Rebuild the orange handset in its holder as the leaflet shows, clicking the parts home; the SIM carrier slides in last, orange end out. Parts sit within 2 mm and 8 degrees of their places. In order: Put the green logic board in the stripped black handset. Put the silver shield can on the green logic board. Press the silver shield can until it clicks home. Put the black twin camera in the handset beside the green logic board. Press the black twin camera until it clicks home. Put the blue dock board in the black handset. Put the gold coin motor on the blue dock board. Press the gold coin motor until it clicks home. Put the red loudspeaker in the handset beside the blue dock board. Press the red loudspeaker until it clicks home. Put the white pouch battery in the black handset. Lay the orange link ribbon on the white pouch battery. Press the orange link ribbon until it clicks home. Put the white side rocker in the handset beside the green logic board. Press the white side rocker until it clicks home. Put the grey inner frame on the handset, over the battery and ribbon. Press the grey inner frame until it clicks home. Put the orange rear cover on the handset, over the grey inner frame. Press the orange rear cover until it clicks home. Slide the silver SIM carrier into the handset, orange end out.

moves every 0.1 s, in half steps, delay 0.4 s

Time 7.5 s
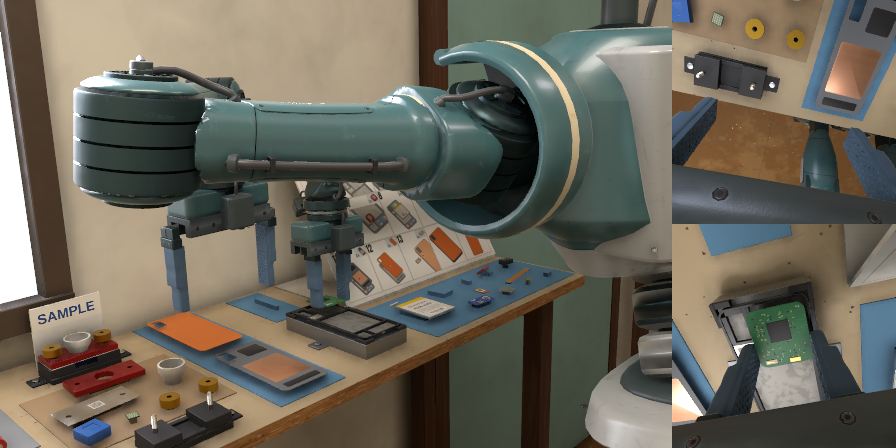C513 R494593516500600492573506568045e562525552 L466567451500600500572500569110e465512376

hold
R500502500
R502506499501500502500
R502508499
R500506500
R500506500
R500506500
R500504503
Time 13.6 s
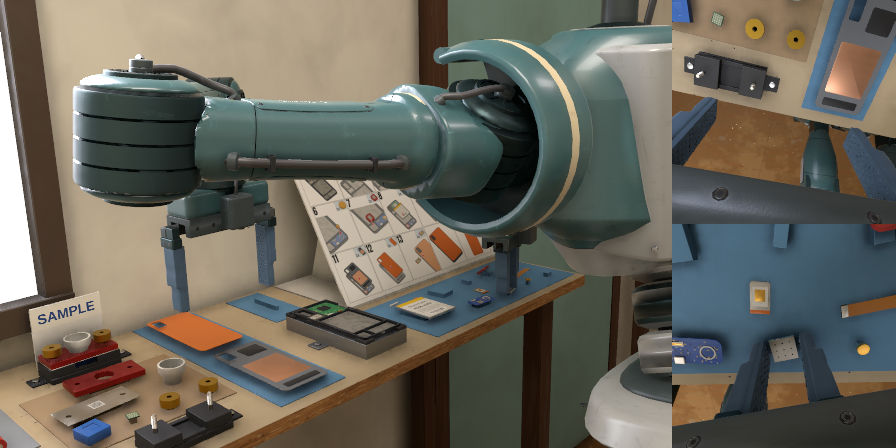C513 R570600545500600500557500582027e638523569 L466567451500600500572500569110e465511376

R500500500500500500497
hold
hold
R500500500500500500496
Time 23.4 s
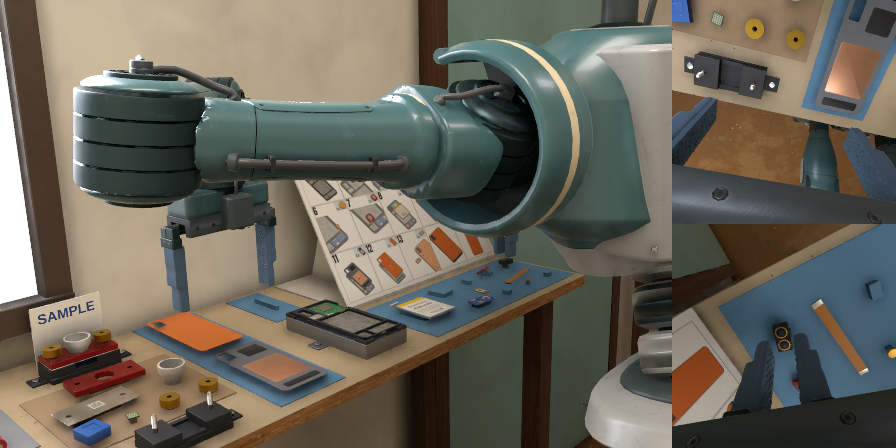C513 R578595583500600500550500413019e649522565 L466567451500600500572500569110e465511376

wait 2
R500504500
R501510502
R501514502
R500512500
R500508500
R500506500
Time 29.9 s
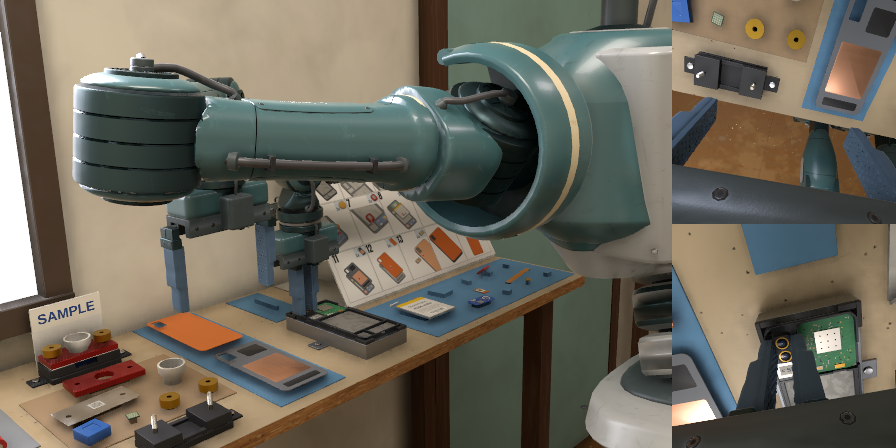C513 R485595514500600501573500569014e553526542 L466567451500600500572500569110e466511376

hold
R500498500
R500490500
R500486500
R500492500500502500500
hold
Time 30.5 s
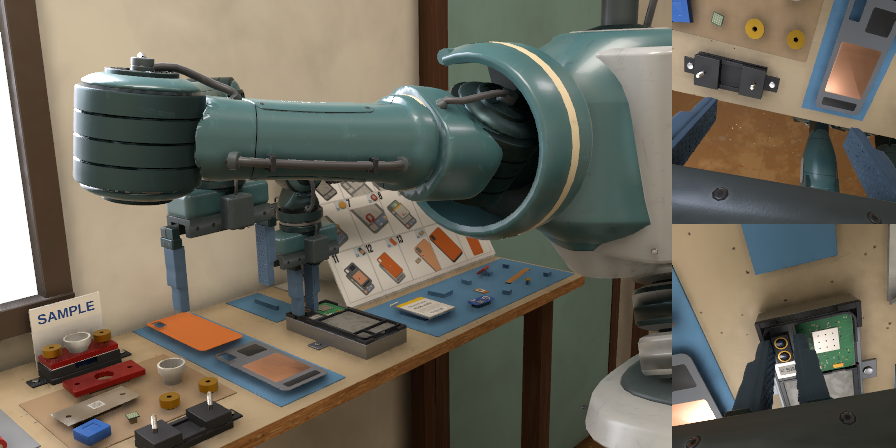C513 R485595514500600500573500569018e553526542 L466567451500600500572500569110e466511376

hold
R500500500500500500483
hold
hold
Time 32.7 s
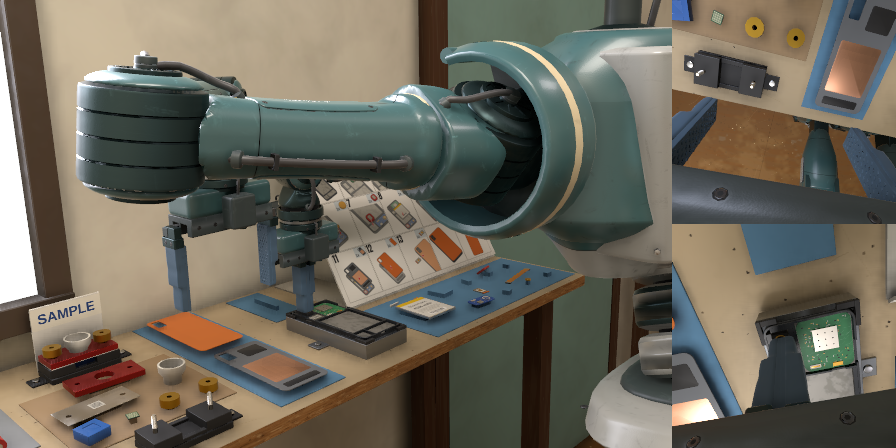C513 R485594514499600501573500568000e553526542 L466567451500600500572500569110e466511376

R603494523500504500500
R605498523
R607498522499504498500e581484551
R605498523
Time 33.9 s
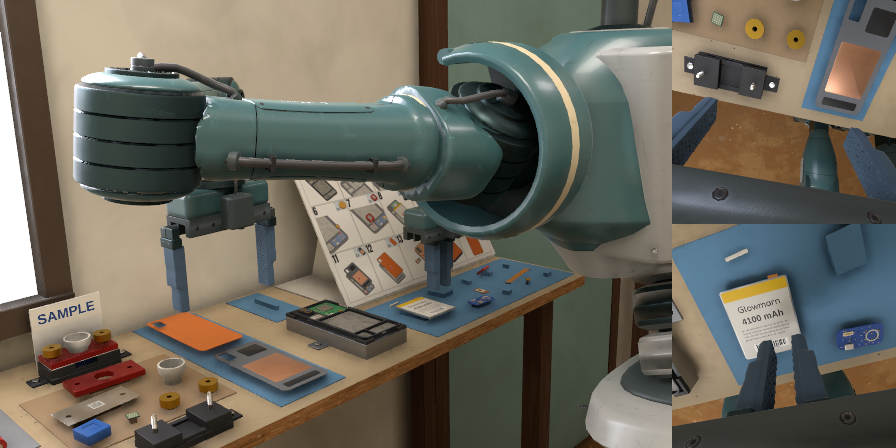C513 R540591526499600500578500563015e599520571 L466567451500600500572500569110e466511376

hold
hold
hold
hold
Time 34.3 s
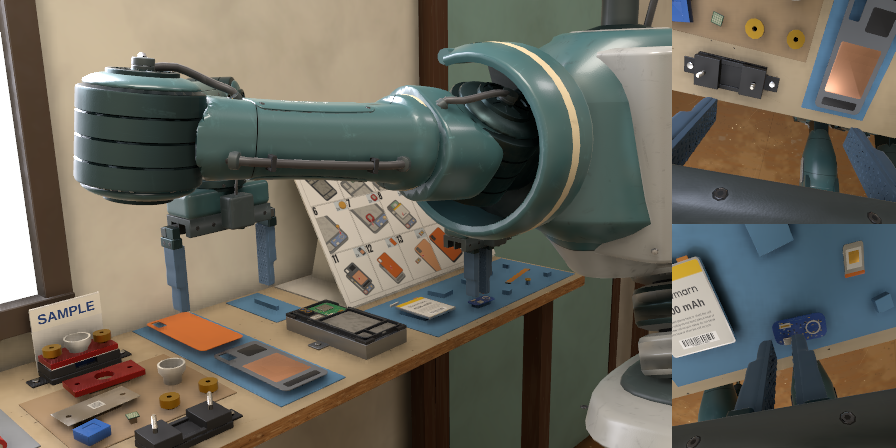C513 R554596529500600500579500562015e613522573 L466567451500600500572500569110e466511376

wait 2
R500504500
R500510500
R500512500
R500512500
hold
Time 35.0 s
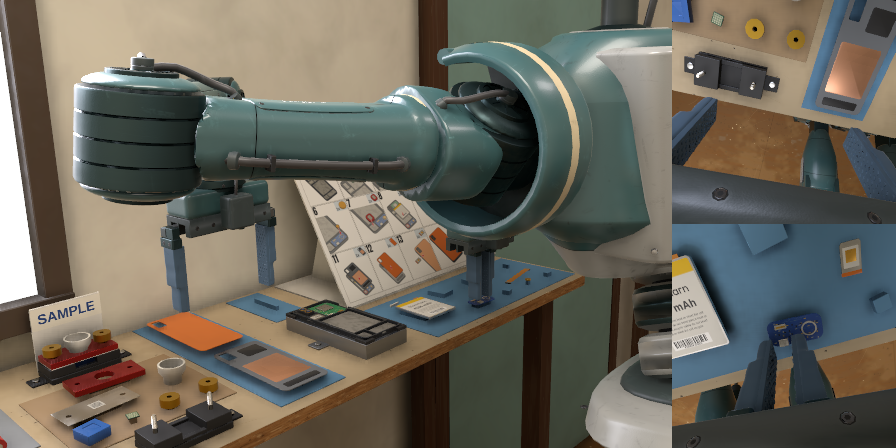C513 R555597529500600500579500562015e613523573 L466567451500600500572500569110e466511376

hold
R500502500501500502497
R500502500501500502496
hold
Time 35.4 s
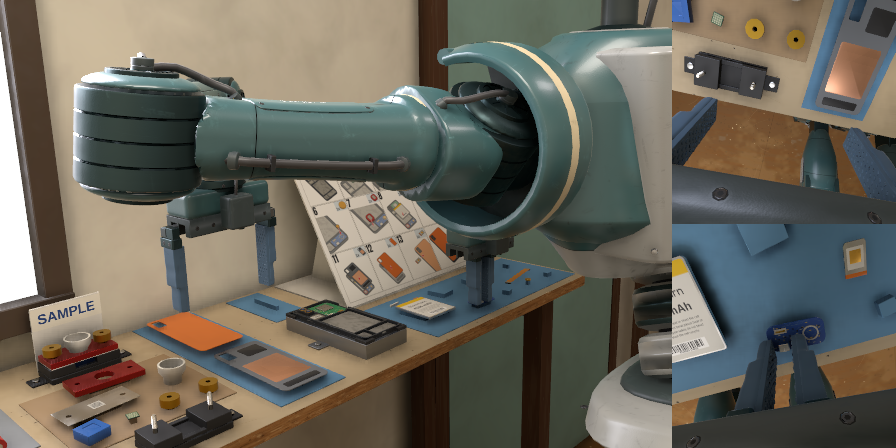C513 R555599529500600500579500562015e613524573 L466567451500600500572500569110e466511376

R500500500499500498497
hold
hold
hold
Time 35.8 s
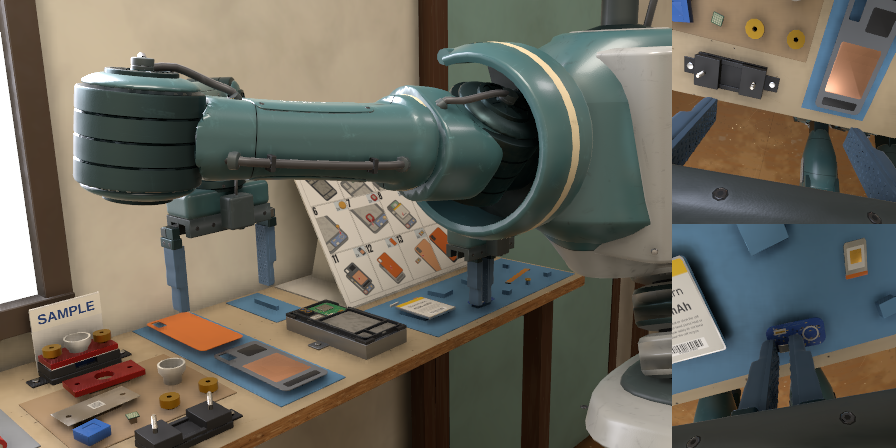C513 R555599529499600500579500562011e613524573 L466567451500600500572500569110e466511376

hold
R495480496
R487462490e483474501
R468456471497498500500
R447458453493496498500
R432472444492496496500
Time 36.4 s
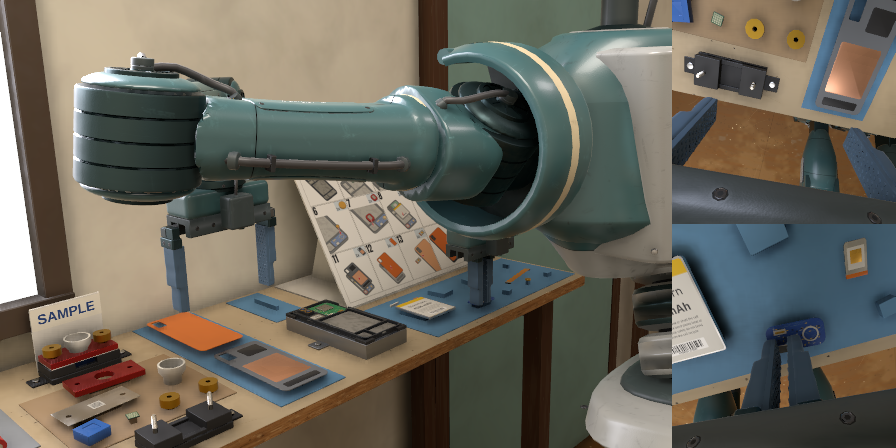C513 R555599529500600500579500562008e613524573 L466567451500600500572500569110e466511376

R424486437492496496500
R423496435493496498500
R423498435493496498500
R423500435493494498500
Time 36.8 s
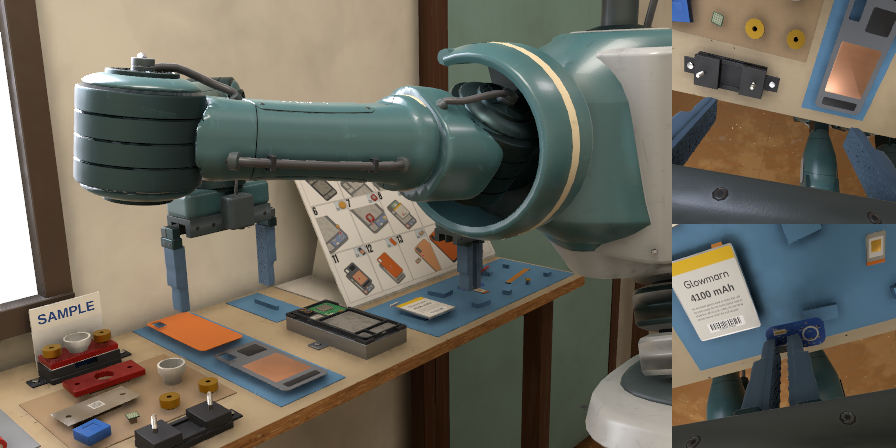C513 R548591523500600498578501563008e604519572 L466567451500600500572500569110e466511376

R426502436492494499500
R428506439493496500500e429512453
R436512446494496499500e437510453 Le500500500
R454516462
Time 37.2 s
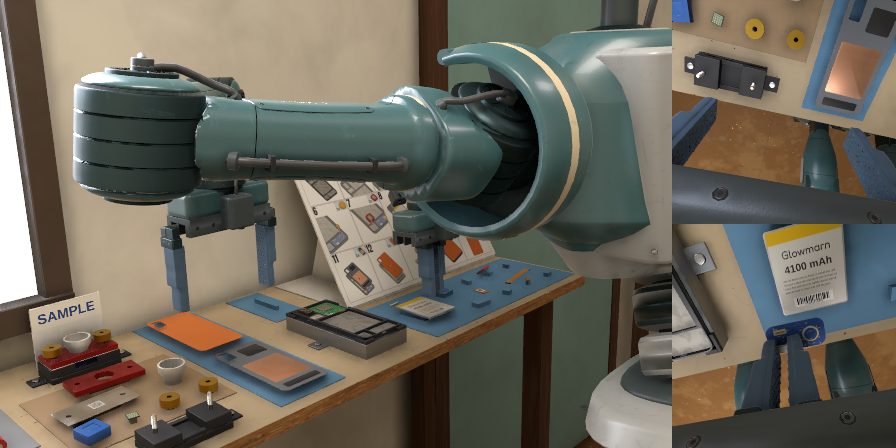C513 R531589509504600493576502565008e582521565 L466567451500600500572500569110e466511376

R470516477497498500500
R487510490
R498504497498500501500
hold
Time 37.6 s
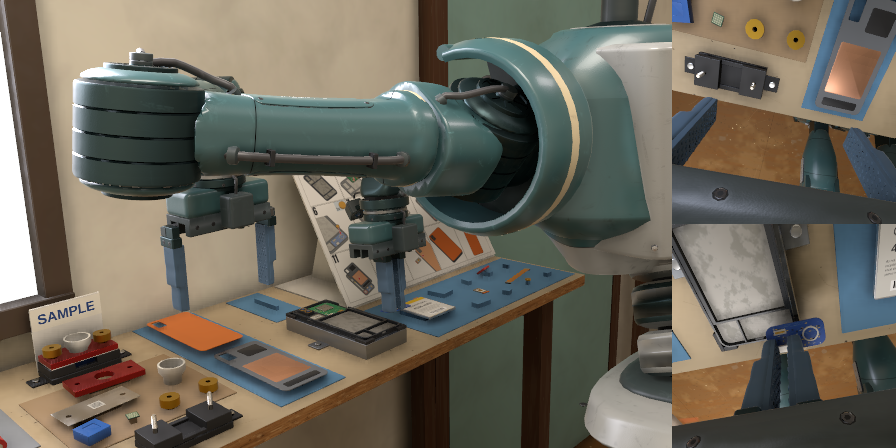C513 R516590496506599488573504568008e565524555 L466567451500600500572500569110e465510376

hold
hold
hold
hold
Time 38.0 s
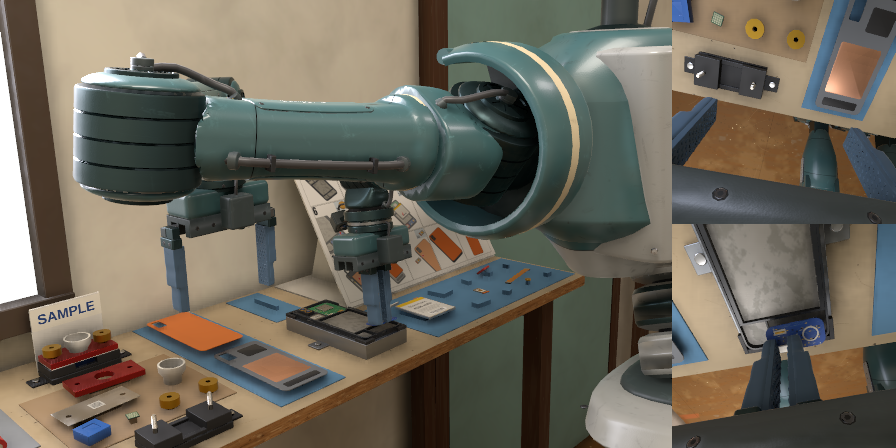C513 R512592492506599486573505568008e562526552 L466567451500600500572500569110e466511376

R501504502
R501506502
R502506499
R500504500
R500506500
R500506500
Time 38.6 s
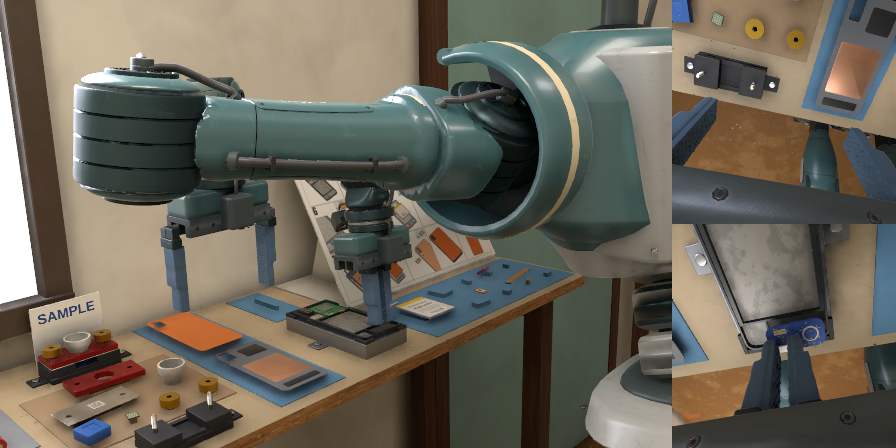C513 R512592493506599486573505568008e562526552 L466567451500600500572500569110e466511376

R500504503
R500500503501500502500
R500502503507500502500
R498504501512502503500
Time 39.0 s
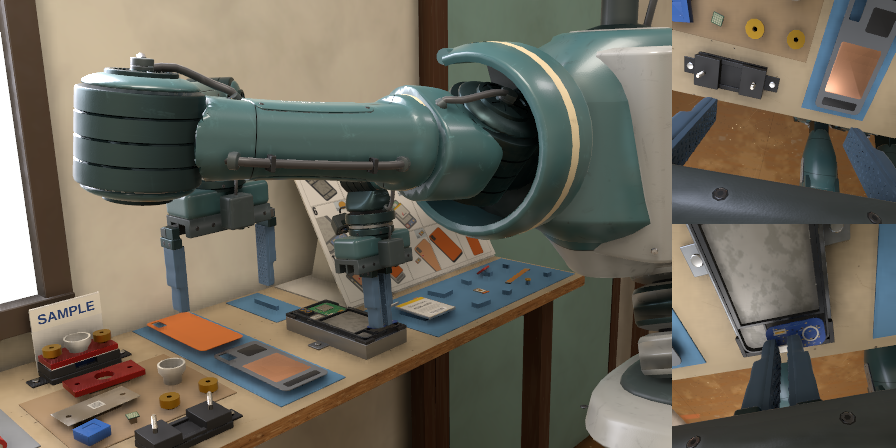C513 R512594493506599486573505568008e562526552 L466567451500600500572500569110e466511376

R500504500510500503500
hold
hold
hold
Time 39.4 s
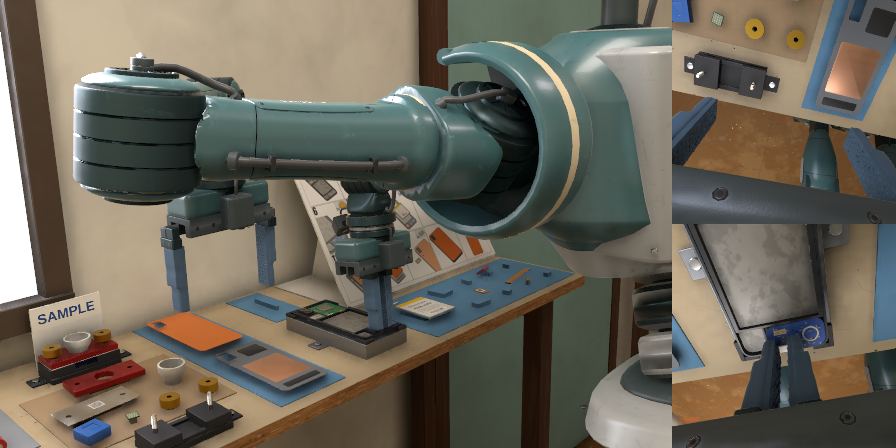C513 R512594493505599488573504568008e562526552 L466567451500600500572500569110e466511376

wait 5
R502500499
hold
hold
hold
R500500500500500500505
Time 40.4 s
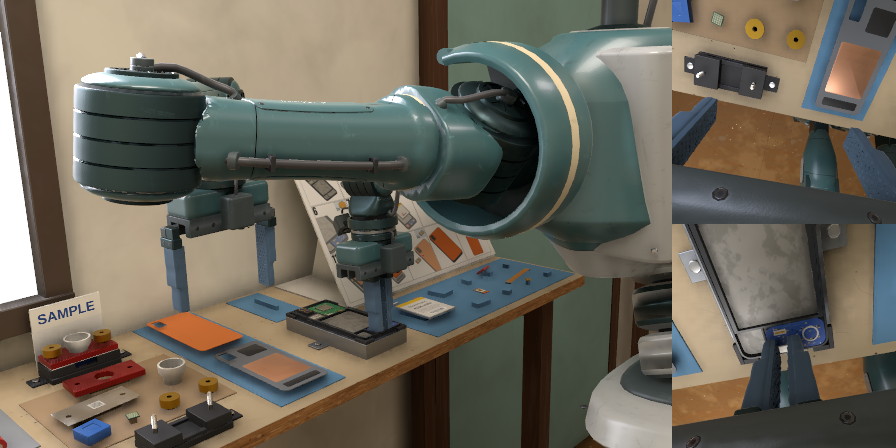C513 R512595493504600493573502569008e561525551 L466567451500600500572500569110e466511376

hold
hold
hold
hold
hold
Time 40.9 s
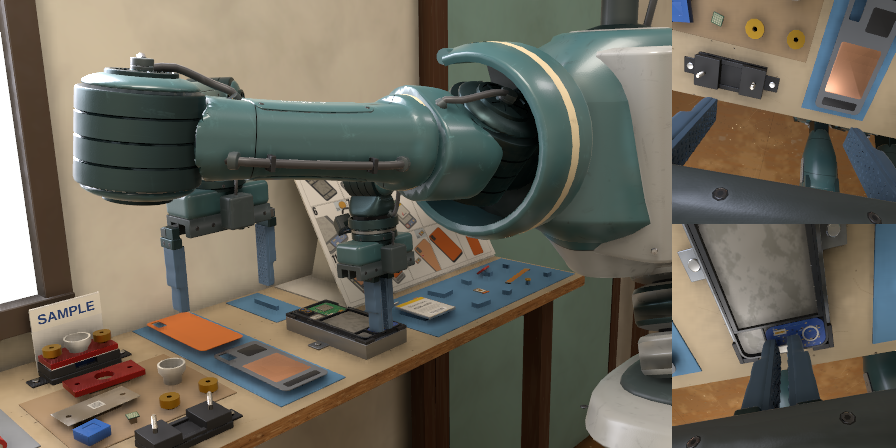C513 R512595493504600493573502569009e561525551 L466567451500600500572500569110e466511376

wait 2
R514490512
R532478529502500499500
R556476550503500500500
R572484566503500500503
R581494574501500502500
R584498577501500502500
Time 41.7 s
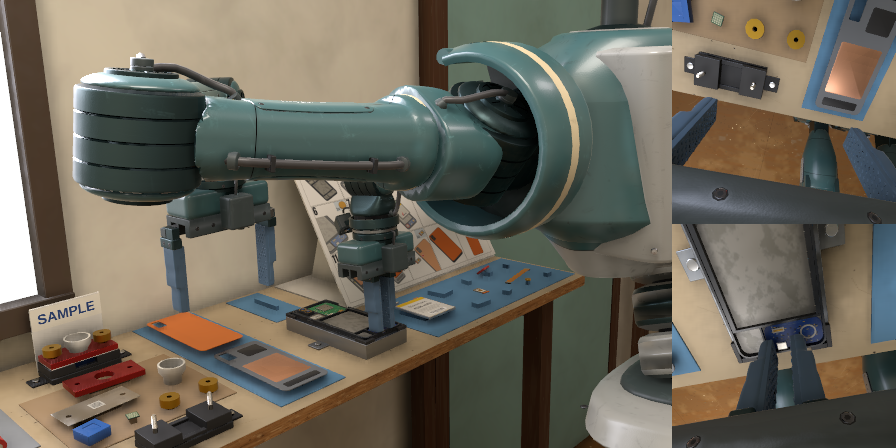C513 R514594494504600493573502569013e562525552 L466567451500600500572500569110e466511376

R584500577503500500500
R585500576504498499500
R586500577503498500500e622484528
R584500577503500500500
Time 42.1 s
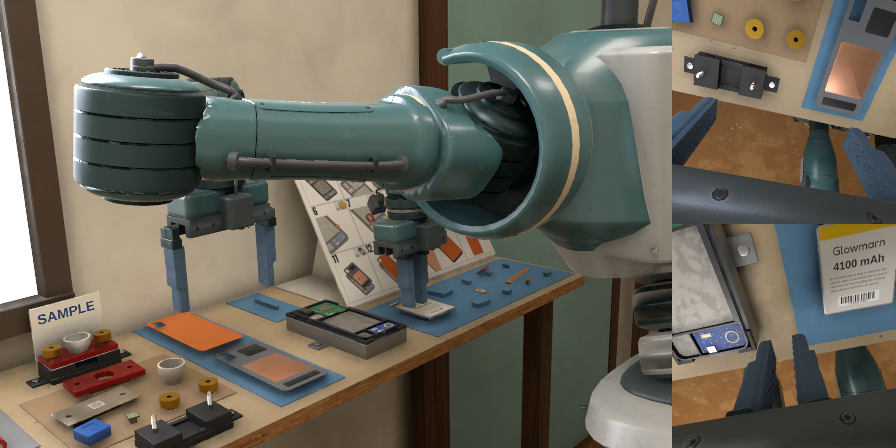C513 R528590507503600494573502568016e578521563 L466567451500600500572500569110e466511376

R582500576503500500500
R584500577503498500500
R584500577
R584504574503500500500
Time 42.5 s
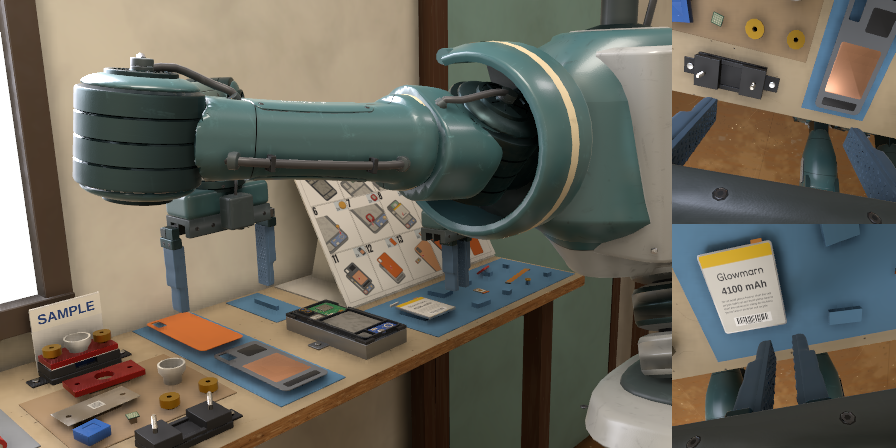C513 R547590524501600496572502569016e603519572 L466567451501600500572500569110e466511376

R580516572
R571526567504500499500
R551532547
R531528527503500500500
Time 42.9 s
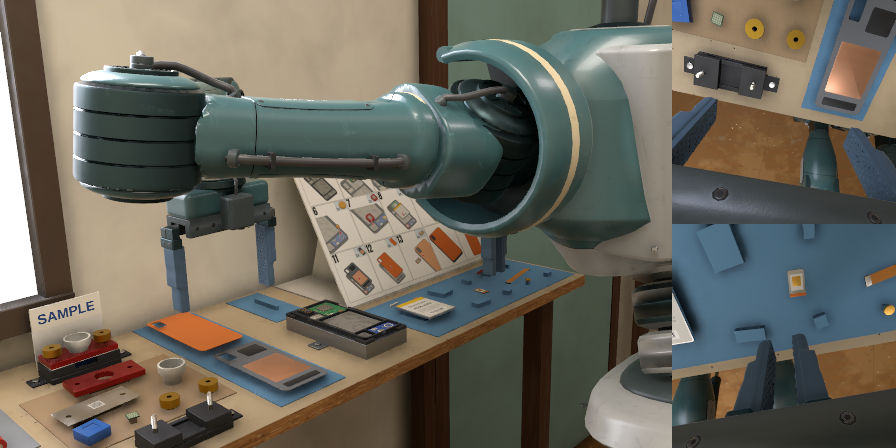C513 R565590541500600498572501570016e632518571 L466567451501600500572500569110e466511376

R512516513
hold
hold
hold
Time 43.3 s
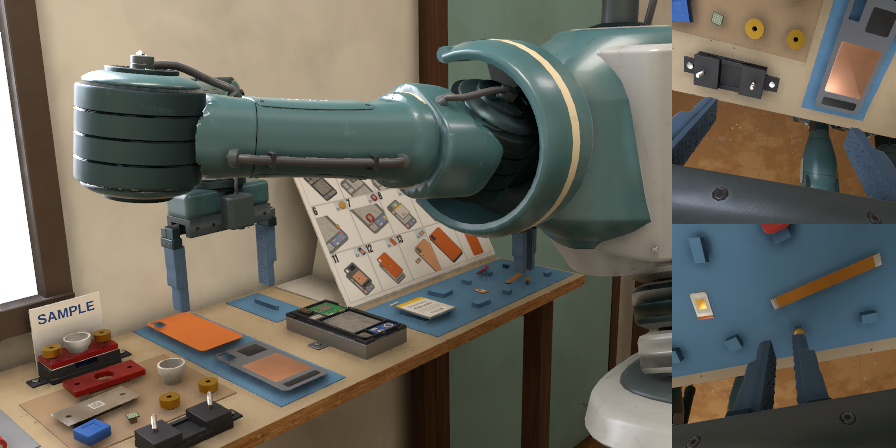C513 R580595554500600500572500570016e652521563 L466567451500600500572500569110e466511376

R500500500
hold
hold
R500504500
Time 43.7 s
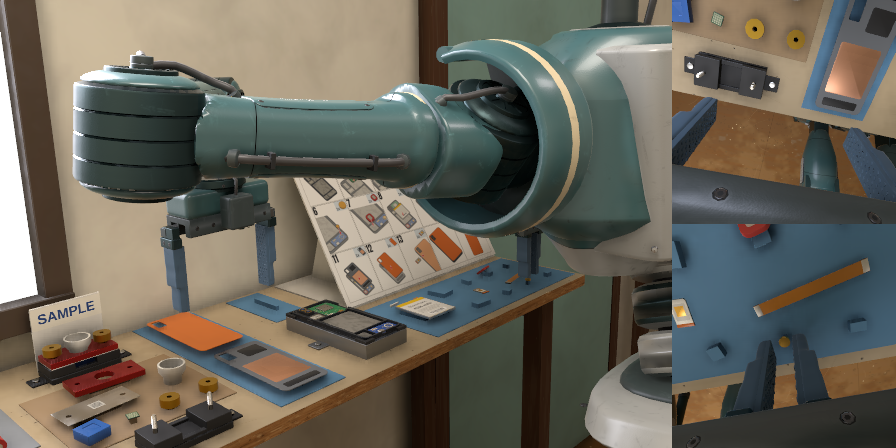C513 R582597556500600501572500570016e654521562 L466567451500600500572500569110e466511376

R501510502
R501512502
R500512500
hold
R500502500
hold
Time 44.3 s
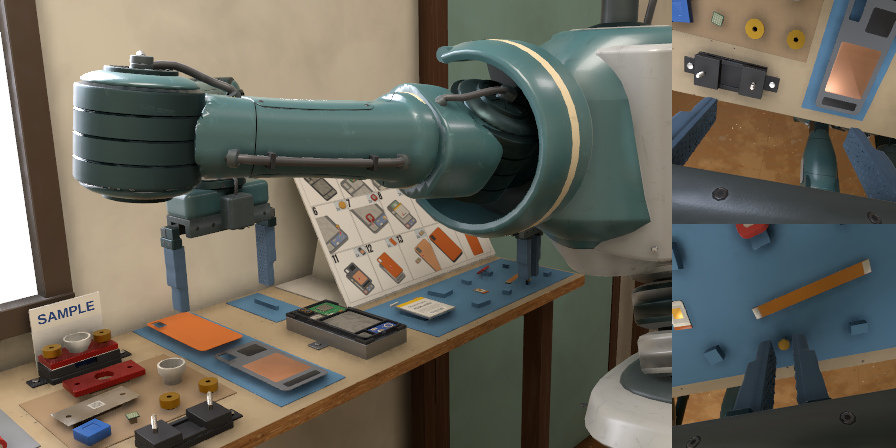C513 R582599556500600501572500570016e654521562 L466567451500600500572500569110e466511376

R500500500500500500497
R500500500500500500496
hold
R500500500500500500497
hold
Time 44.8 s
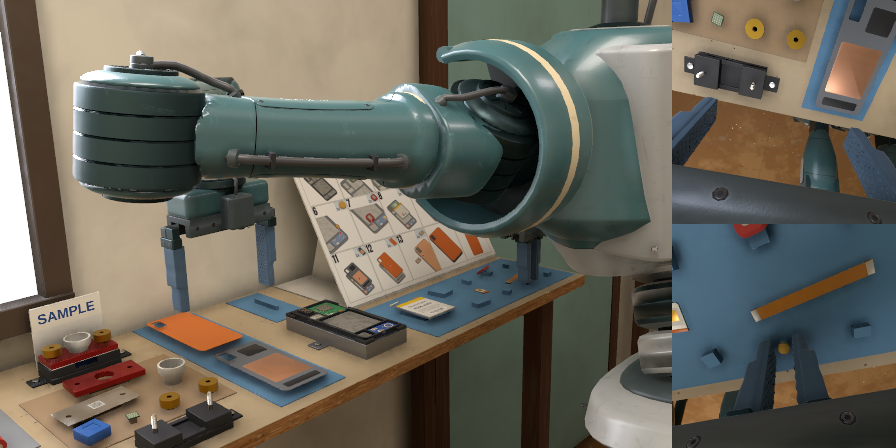C513 R582600556500600501572500570016e653522562 L466567451500600500572500569110e466511376

hold
R500500500500500500497
hold
hold
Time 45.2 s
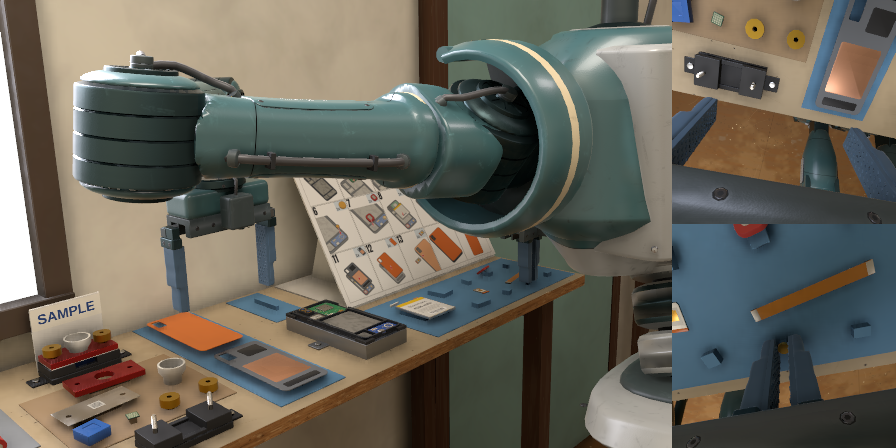C513 R582600556500600501572500570009e653522562 L466567451500600500572500569110e466511376

R492480493
R479462483
R457456463e455482524 Le500502500
R436460443
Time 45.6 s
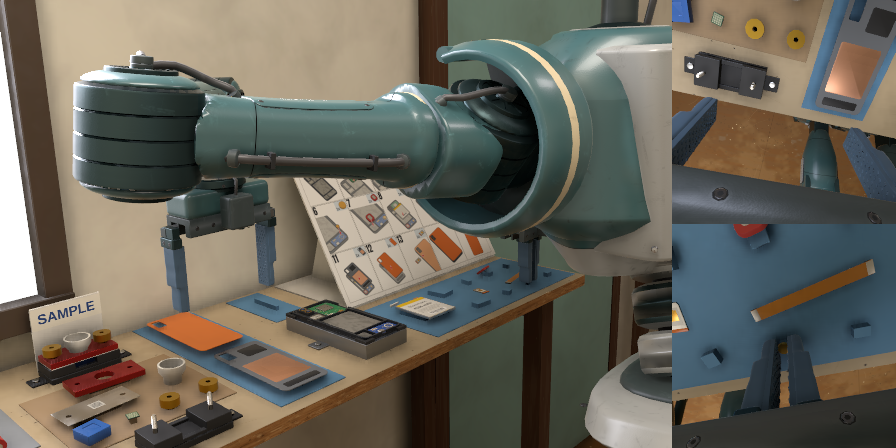C513 R582600556500600501572500570009e653522562 L466567451500600500572500569110e466511376

R425476434
R418490429
R418498429500502500500e371492525
R417500427
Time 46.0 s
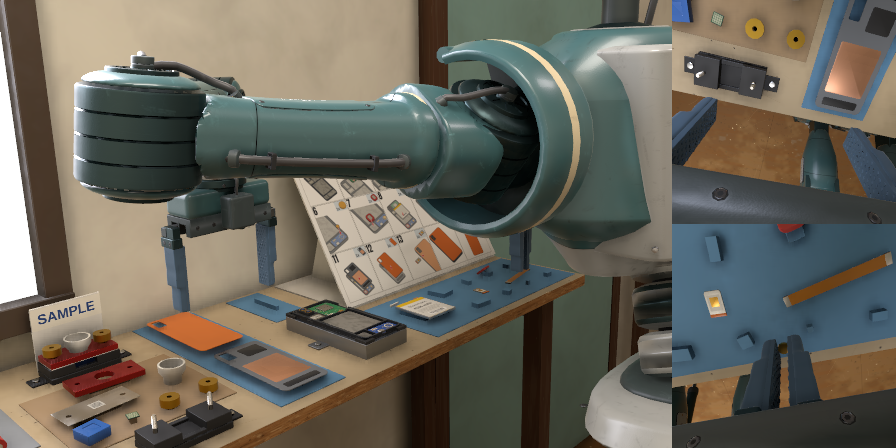C513 R575592551500600501572500570009e649520565 L466567451500600500572500569110e465511376

R416500426
R417500427
R417500427498500501500
R417502427
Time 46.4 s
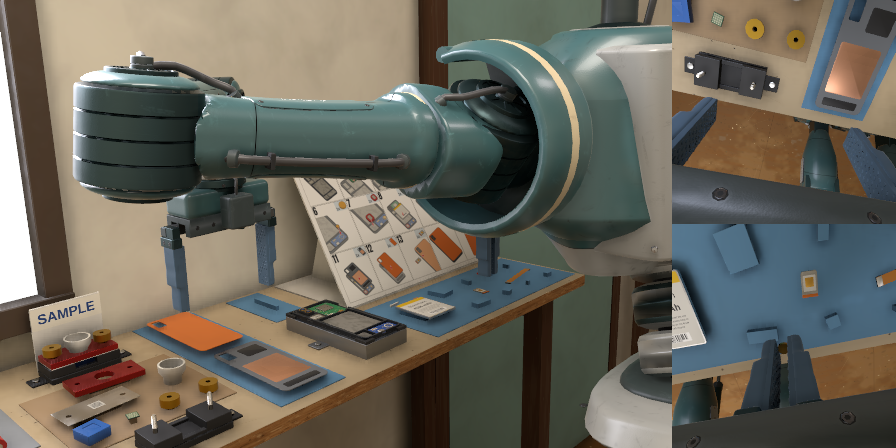C513 R557590535500600501572499569009e623518572 L466567451500600500572500569110e465511376

R417500427e391506462
R418500429e397502453
R422506431
R428512439498502501500
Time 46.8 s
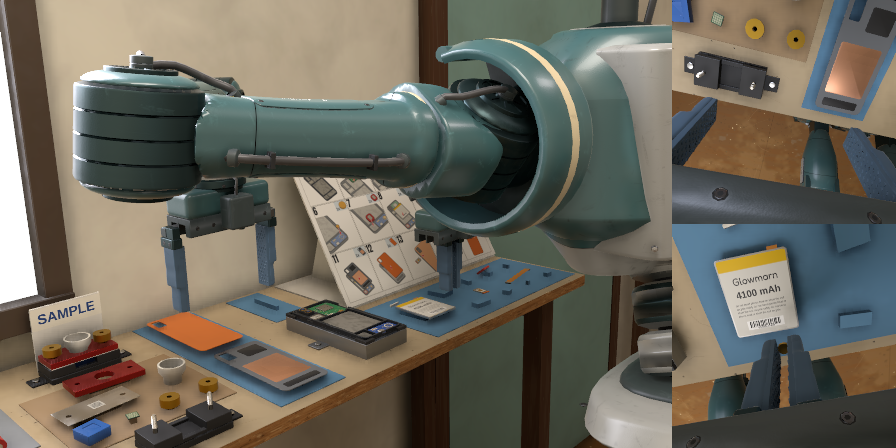C513 R539590519501600501573499569009e595519570 L466567451500600500572500569110e465511376

R448518454
R468518471
R487512490
R496504498
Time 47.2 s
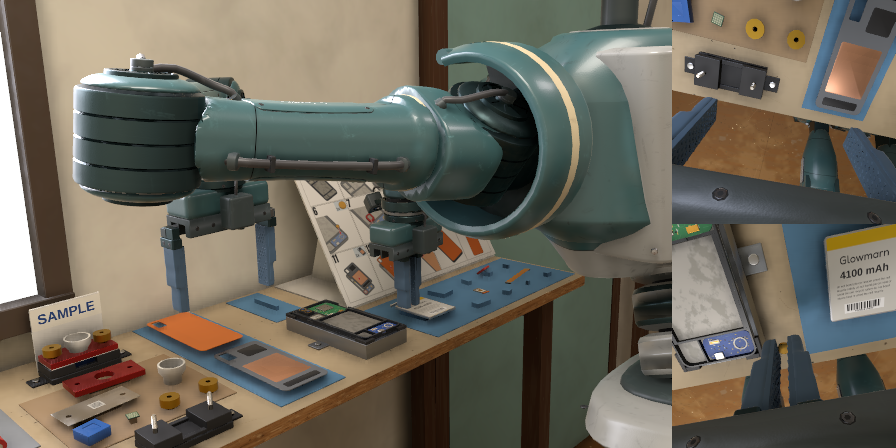C513 R522591503501600500573499569009e572521560 L466567451500600500572500569110e465511376

hold
hold
hold
hold
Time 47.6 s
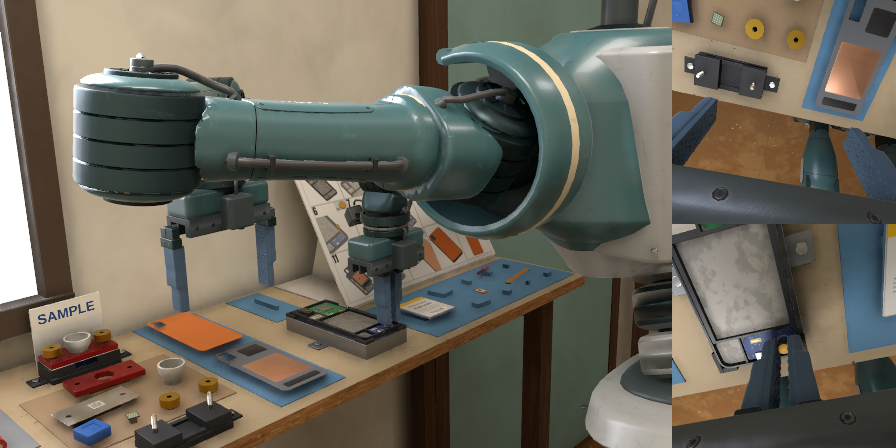C513 R516594498500600500573500568009e564524554 L466567451500600500572500569110e465511376

hold
R500502500501500502500
R500504503
R501504502
R500504500
R500504500
hold
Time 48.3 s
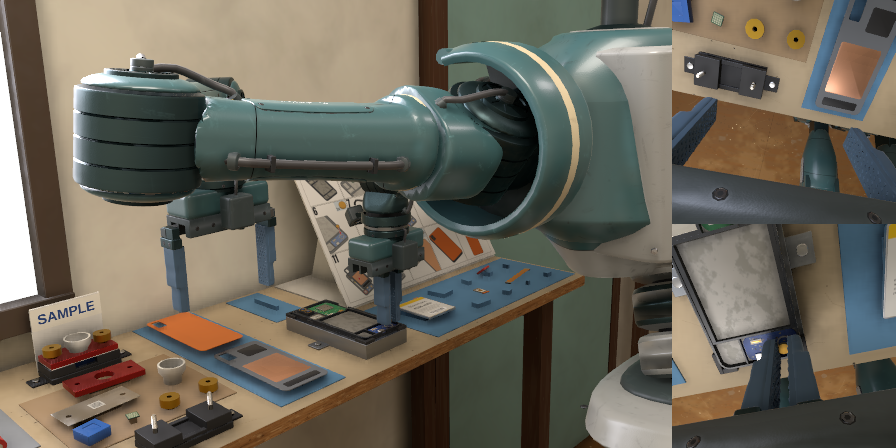C513 R515594498499600500573500568009e564524554 L466567451500600500572500569110e466511376

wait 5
R500500500500500500505
hold
hold
hold
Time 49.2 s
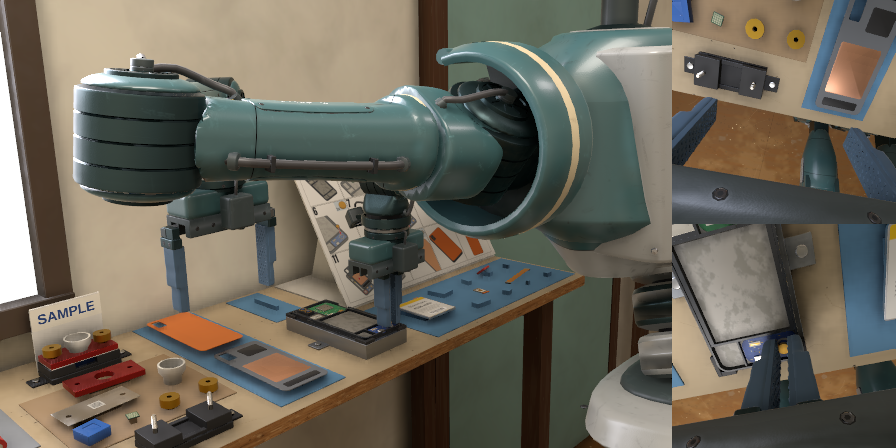C513 R515595498499600500573500568009e564524554 L466567451500600500572500569110e466511376

hold
R500496500
R497494500
R493496500
R493498500
hold
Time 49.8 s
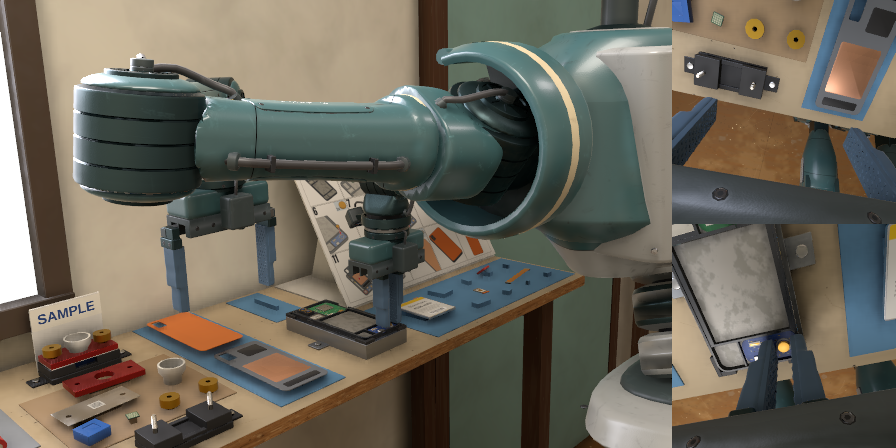C513 R515595498499600500573500568014e564524554 L466567451500600500572500569110e466511376

hold
R498500501500500500487
hold
hold
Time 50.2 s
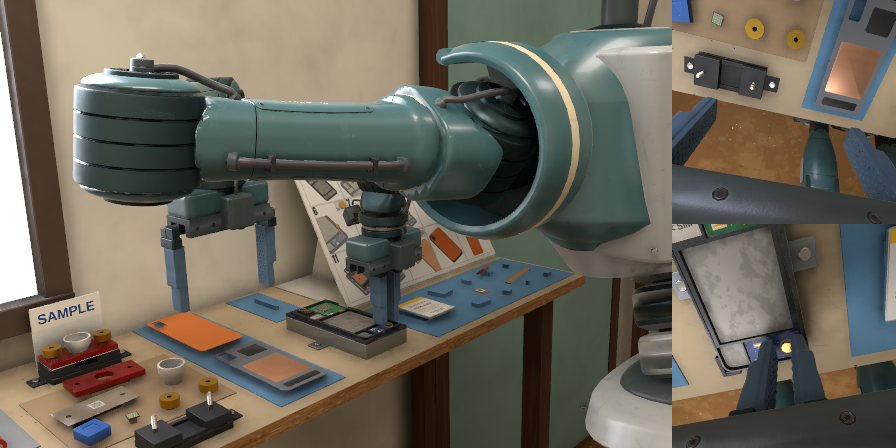C513 R514594498499600500573500568014e563524553 L466567451500600500572500569110e466511376

hold
hold
R500506500
R500512500
R500514500
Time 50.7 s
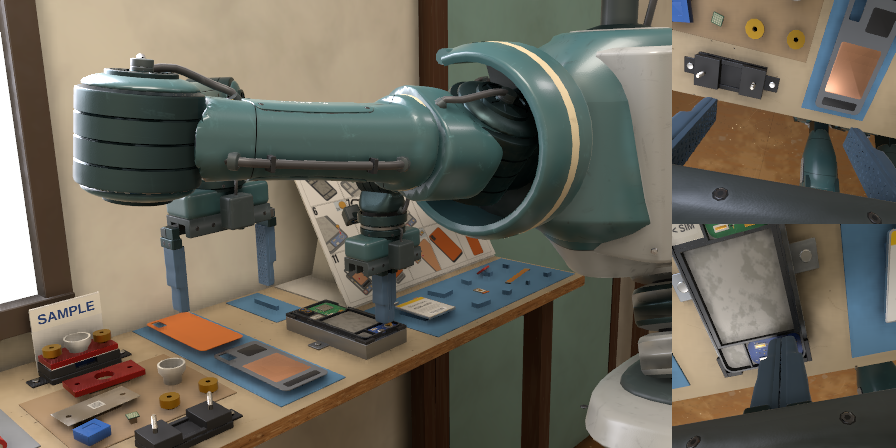C513 R514594499499600500573500568000e563524553 L466567451500600500572500569110e466511376

R502516499
R502522499
R502528499
R502532499
